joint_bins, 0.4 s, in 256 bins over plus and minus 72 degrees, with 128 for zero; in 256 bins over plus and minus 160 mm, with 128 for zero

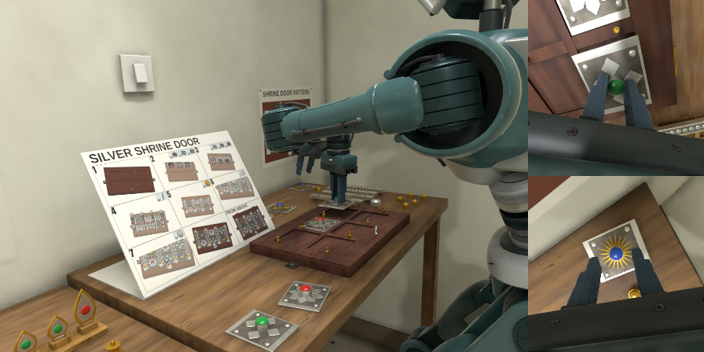R joints 86 37 -99 48 -96 62 -146, 669 -389 70, 32 -11 -94, -34 -94 0, 38. L joints 80 -3 -90 84 -101 90 -32, 386 -107 71, 0 1 -100, 87 -50 0, 21. Torso joints 348. Base. Camera -88 835 359, 60 -77 -21, -80 -60 -5

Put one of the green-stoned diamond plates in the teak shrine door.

128 128 128 128 128 128 128 89 128 128 128 128 128 128 128 0 128 128 128 128
